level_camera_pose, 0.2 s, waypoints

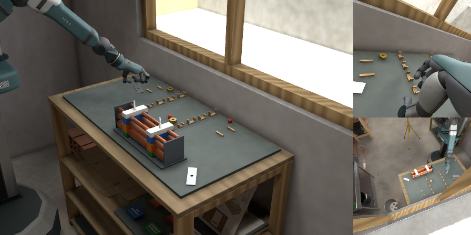R -179 749 1705, 8 96 27, 99 -4 -16, 27, tips 16 18 106, 16 77 107, 7 44 74. Base. Camera 853, 0 47 88, 100 1 0
R455687676508596527599496484027t500500500i500500500m500500500 B500500500

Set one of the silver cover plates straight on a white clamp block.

R454691690503598521600497499024t500501500i500499500m499500500
